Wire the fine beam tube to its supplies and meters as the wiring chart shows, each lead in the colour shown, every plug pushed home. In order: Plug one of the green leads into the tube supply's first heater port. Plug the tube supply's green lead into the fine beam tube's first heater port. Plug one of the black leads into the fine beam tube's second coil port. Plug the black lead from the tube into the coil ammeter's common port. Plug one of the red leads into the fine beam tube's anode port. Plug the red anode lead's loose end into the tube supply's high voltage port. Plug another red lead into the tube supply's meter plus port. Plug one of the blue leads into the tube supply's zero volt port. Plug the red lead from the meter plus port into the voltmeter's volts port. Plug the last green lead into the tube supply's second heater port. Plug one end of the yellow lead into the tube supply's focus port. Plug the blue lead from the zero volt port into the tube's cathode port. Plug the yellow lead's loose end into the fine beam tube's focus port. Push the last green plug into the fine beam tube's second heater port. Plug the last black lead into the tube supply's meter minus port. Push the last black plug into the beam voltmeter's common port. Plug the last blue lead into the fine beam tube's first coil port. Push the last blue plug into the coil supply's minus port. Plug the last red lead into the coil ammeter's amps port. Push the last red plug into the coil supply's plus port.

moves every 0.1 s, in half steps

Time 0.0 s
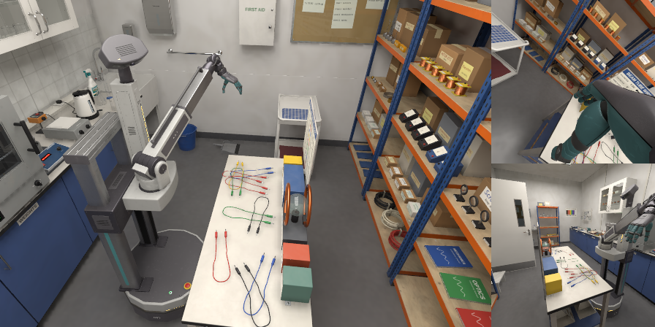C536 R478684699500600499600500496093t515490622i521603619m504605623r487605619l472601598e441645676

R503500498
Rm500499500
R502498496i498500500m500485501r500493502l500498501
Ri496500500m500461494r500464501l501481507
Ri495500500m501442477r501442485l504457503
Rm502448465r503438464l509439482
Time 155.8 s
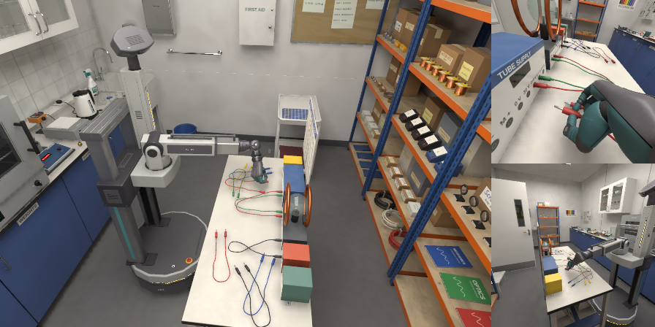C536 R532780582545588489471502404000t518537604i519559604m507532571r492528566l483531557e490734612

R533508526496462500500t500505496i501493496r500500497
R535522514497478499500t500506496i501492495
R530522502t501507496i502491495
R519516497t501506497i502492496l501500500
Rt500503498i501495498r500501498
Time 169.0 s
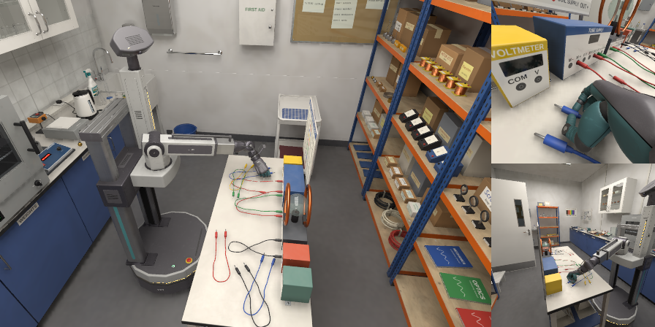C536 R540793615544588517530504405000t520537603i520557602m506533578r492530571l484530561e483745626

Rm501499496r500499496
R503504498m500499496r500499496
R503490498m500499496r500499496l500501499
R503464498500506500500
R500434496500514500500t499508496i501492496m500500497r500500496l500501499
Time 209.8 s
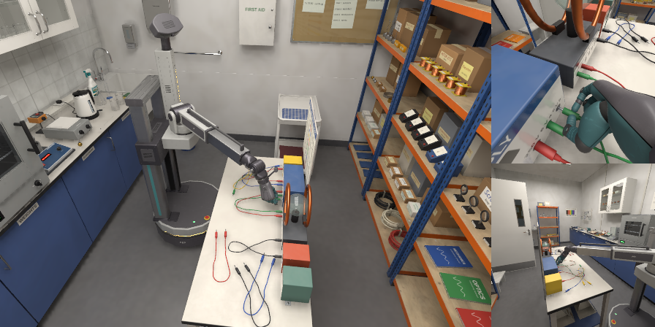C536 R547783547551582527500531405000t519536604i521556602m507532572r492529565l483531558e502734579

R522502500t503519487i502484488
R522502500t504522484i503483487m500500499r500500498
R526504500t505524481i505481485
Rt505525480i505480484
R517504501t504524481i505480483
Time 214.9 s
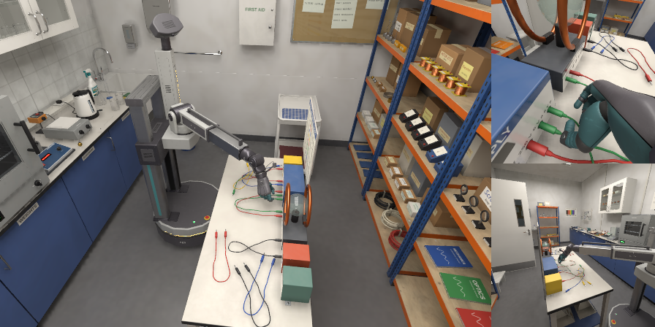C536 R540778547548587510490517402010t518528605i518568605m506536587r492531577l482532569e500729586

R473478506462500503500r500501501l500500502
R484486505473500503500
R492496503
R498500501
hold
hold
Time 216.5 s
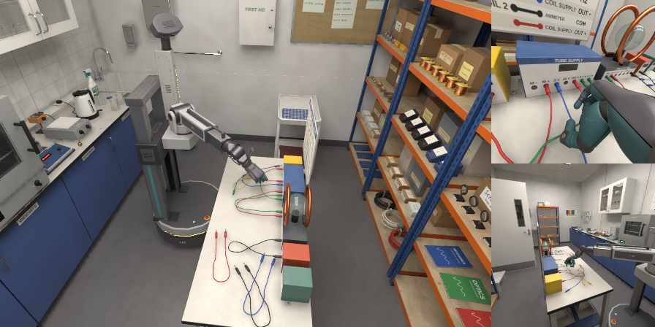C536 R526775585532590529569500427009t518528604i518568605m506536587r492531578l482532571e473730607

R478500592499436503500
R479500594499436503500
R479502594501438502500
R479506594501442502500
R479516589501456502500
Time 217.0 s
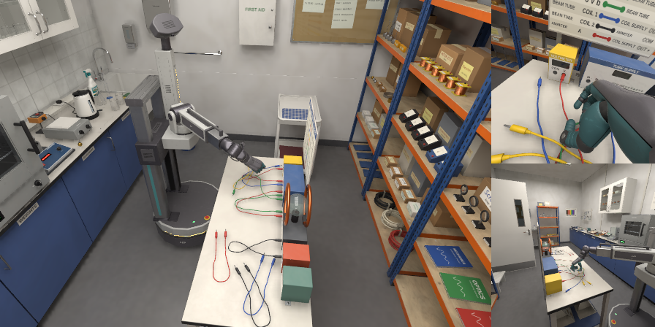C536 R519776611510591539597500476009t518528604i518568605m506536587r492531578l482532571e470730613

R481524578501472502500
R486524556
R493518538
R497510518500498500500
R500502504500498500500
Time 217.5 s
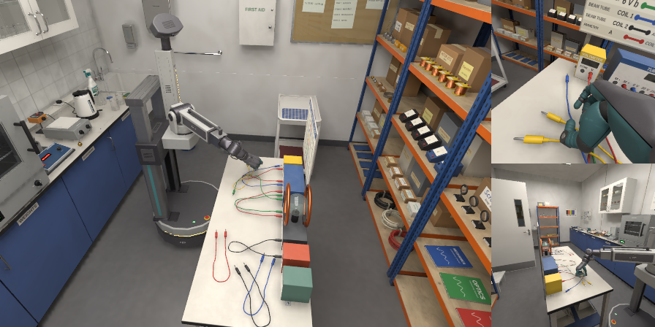C536 R515781625505592540599500488009t518528604i518568605m506536587r492531578l482532571e468734622

hold
hold
hold
R503512512504502502500t500503501i500497500
R506526525507504503500t500503500i500497499m500500499r500500499l501500499
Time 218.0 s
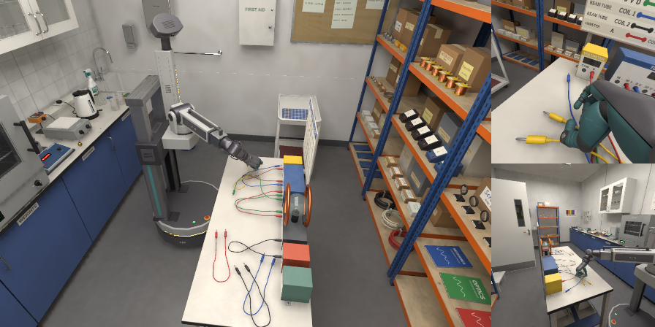C536 R516782627504591542599501488007t518529604i518566605m506536587r492531578l482532571e468735622

R507536533509504504500t500501500i500499500m500501500l500501500
R507540533509504504500t500500499i500498499
R505536523506502501500t500504498i501494498m500499498r500499497l501500498
R504532509503500501500t500499500i500499500m500500501r499500500l501500501
R501528502t500503500i500497499m500500499r500500499l501500500
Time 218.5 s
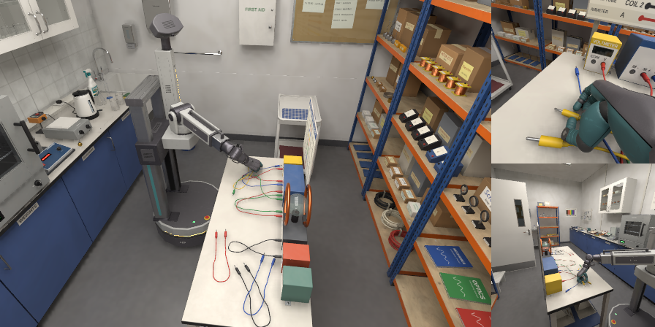C536 R517791633504588547599504486002t518532603i518562604m506535585r492531577l482532569e469743626

R500522500t500498501i500503501m500501501r500500501l500500502
R500516500t500500501i500500502
Rt499503502i500498502
hold
Rt498504502i499498502
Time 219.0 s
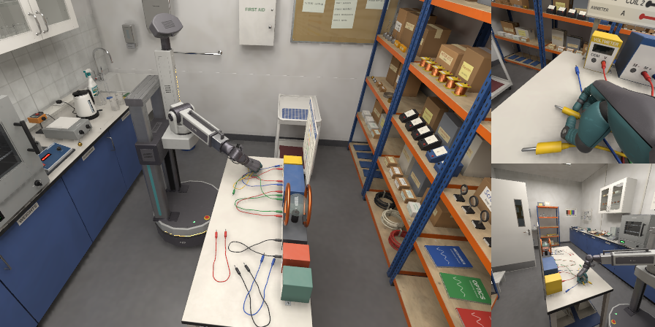C536 R516792632504588547599503486000t519533603i519559602m506536586r492531578l482532571e469744626

Rt498504501i499502502
Rt498503500i500498500r500500499l501500499
Rt499507498i501494498m500498496r500499496l501500497
Rt500510496i502490496l502499496
Rt499510496m500498496r500499496l502499496
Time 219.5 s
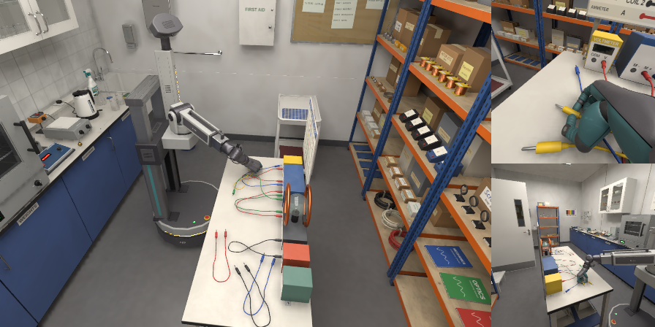C536 R517793632504588547599504486000t520536602i520557602m506535583r492530575l482531567e470744626

R501514502m500498496r500499496l502500496
Ri501491496m501499496r500499496l502500496
Rm501499496r500499496l501499496
Rt498510495i500490495m501499496r500499496l501499496
Rm500499496r500499496l500499496
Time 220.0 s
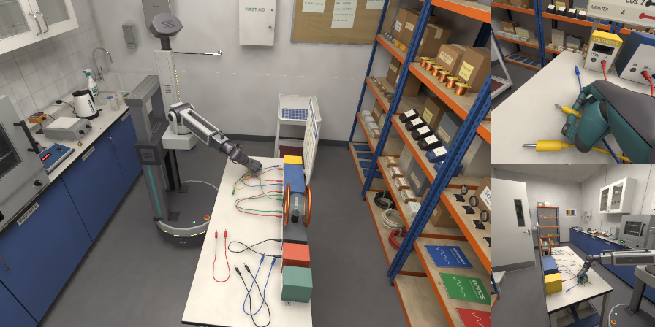C536 R516792632503588547599504486000t520537602i520557602m507533578r492529570l484530561e470744626

Rm500499496r500499496
Rm500499496r500499496l500500498
Rm500499496r500500496l500501499
hold
R503506501t499509496i502491496m500500497r500500497l500501499
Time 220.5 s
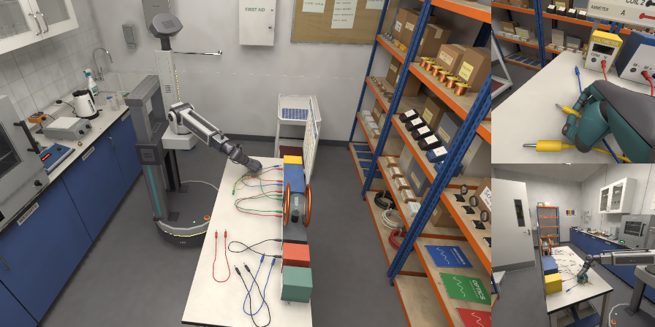C536 R516792632503588547599504486000t520537603i519557602m507532572r492528566l483531557e470744626

R503492501
R501474502500512500500
R499456503500530500500t499507495i499492496m500500499r500501498
R501442497500544500500t500504497i498495498m500500499
R504430488500552500500t500505496i498494497
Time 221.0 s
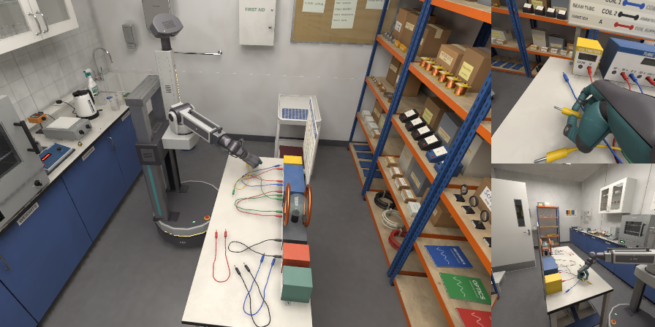C536 R517782632514588545592504462000t518537604i520558604m507532570r492529564l483531556e465737632

R510416475501556502500t500506496i500493496
R515402460502558503500t500507496i501491495
R519402445505558504500t500508495i502490494
R519416433505558504500
R516440418505560504500
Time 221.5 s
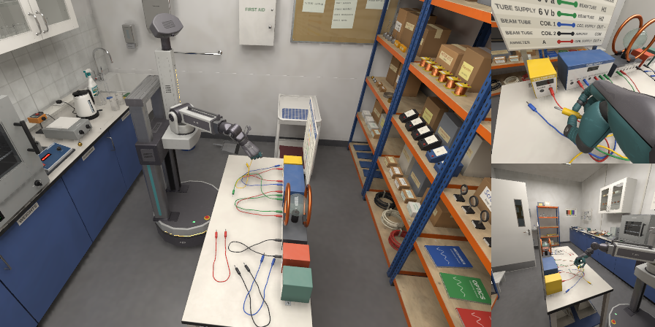C536 R521759619532588536563509423000t517537604i519558603m507532570r492529564l483531556e466716637

R517468404505560504500
R517492389504560502500
R516510380504560502500
R517530382505556504500
R524550392507548503500
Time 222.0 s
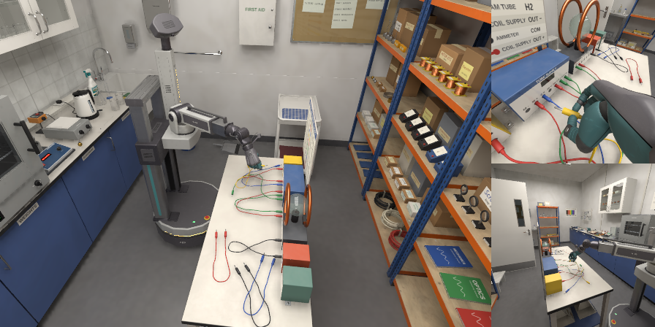C536 R526759587546587518509516402000t517537604i519558603m507532570r492529564l483531556e478713623

R533570410506538501500
R538586430506526501500
R540590451506516501500
R537580469503510501500
R532560484
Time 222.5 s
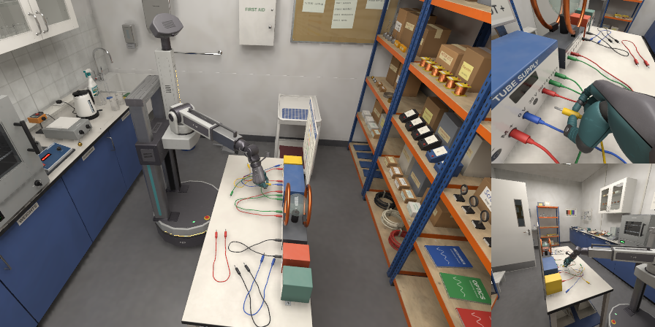C536 R536780572549586514491521403000t517537604i519558603m507532570r492529564l483531556e491730609

R529538493498502501500
R519518497
R509508499t500507496i502492495
Rt499504498i501494497
Rt499503498i501495497l501500501
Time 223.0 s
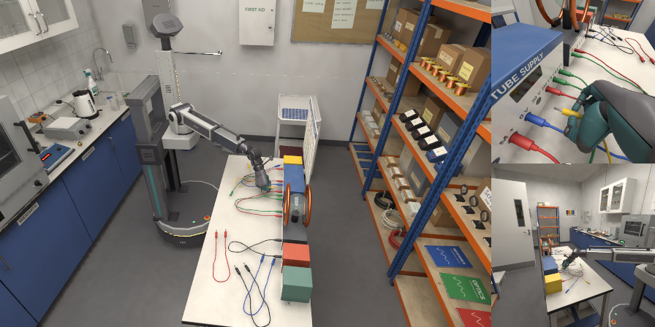C536 R539784571548586513490521403000t517536604i519558603m507532570r492529564l483531556e496734608

Rm500500501
hold
Rl501500502
hold
hold
hold
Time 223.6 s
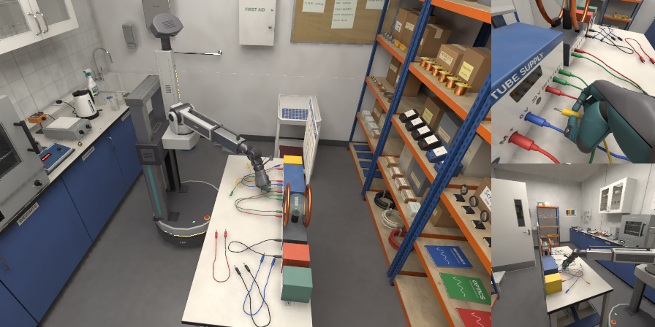C536 R539784571548586513490521403000t516536605i520558603m507532571r493529564l483531557e496734608

hold
hold
hold
hold
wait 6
R514498500502504499500
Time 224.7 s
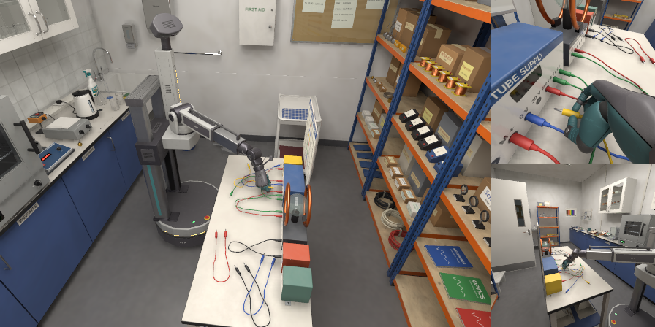C536 R539784571549586513490521403000t516536605i520558603m507532571r493529564l483531557e496734608

R528498499501508497500
R531498497499508498500
R529498498499506498500r499500499
R525498498
R521500499
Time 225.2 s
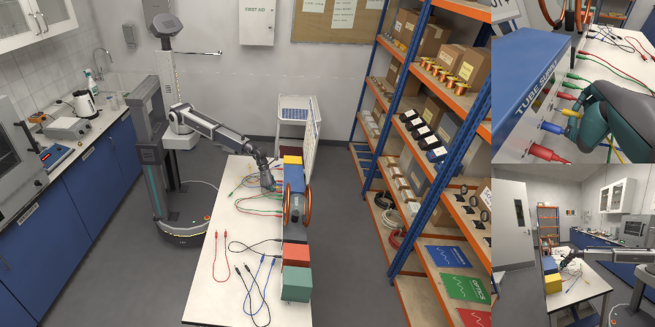C536 R547783570551586511485521403000t516536605i520558603m507532571r492529565l483531557e503734608

R516500499499500498500t501505497i500495498
R512500500
hold
hold
hold
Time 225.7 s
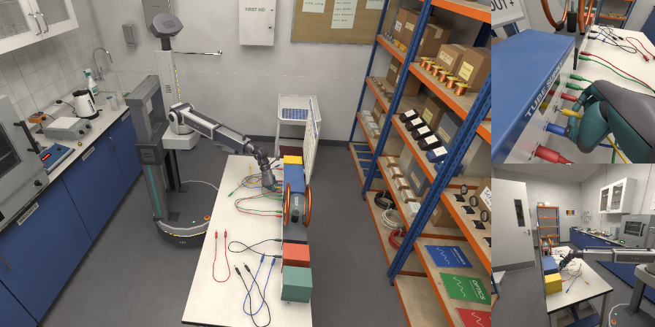C536 R548783570551585510485521403000t517536605i519558604m507532571r492529565l483531557e505734608

hold
hold
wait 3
R507502500
R513502499t501507496i501493496l500500501
R515500498t502508495i502492495
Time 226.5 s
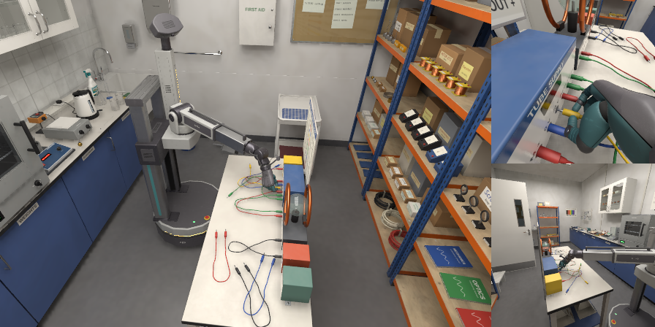C536 R549783570551585510485521403000t516536604i519558604m507532571r492529565l483531557e506734608

R516502499t502510494i502490494
R519504500t503512493i502489493r500500498l501500500
Rt503510495i502492496r500500499
R512504500t501503498i500498499l501500500
R504504500t500499500i498501501r500500501l500500501
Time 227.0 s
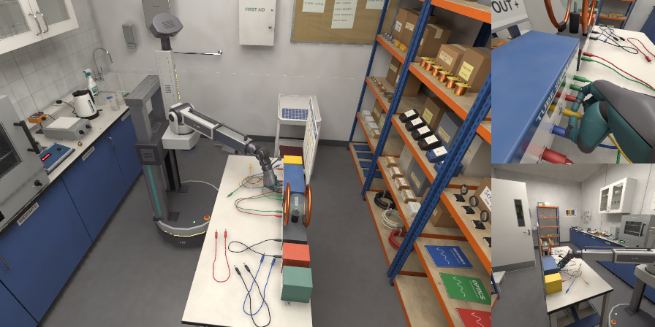C536 R551783570551585510485521403000t515537604i521557603m507532571r492529564l483531557e507734608

R503504501i498502501
R500504500t500498500
Rt500498500i499502501r500500499
R498506501501500502500t500496500i499504501
R491506501501498502500t500493502i498508502m500501505r500500503l500500503
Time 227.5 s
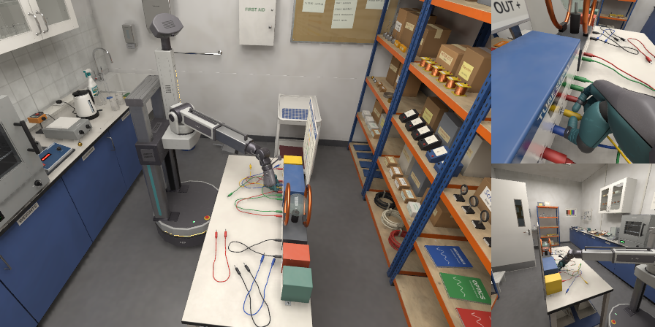C536 R551783570551586510485520403000t516535604i520558603m507532571r492529565l482531558e507734608

R484506501501494502500t501493502i498510502m500502509l500500504
R479506501502492503500t501494501i498510503m499502509r499502509l500501509
R482506502502494503500i498507502m499501504l500501505
R490506499501496502500t500500499m500501503r499501506l501500506
R497504499t500503499m500501503r500501503l500500505
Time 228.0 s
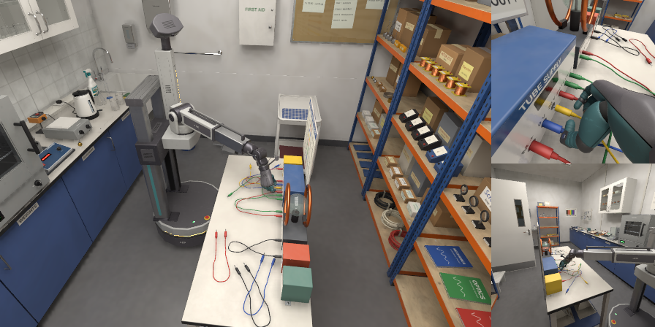C536 R546784571548586513490521403008t518528605i518567605m506534580r491530574l482531565e503734607

Rr500501503
Rt500502500i499501501m499502506r500501502l500501504
Rt500504500i500496500
hold
Ri501495500l500501501
